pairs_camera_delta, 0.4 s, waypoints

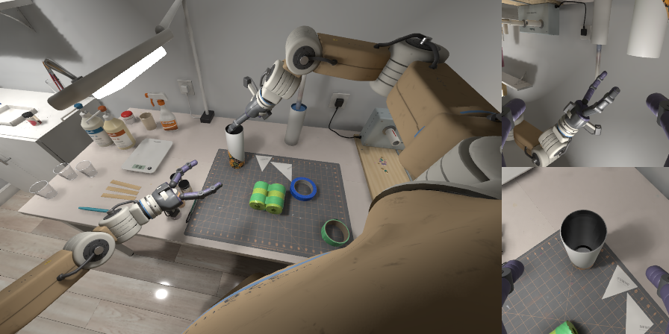R -15 -158 638, -38 18 91, 76 -50 42, 116, tips 0 -67 146, 0 66 146. L -139 22 548, 73 -50 46, -68 -49 55, 115, tips 0 66 146, 0 -66 147. Camera 1431, 0 -64 -76

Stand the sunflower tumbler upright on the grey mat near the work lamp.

done
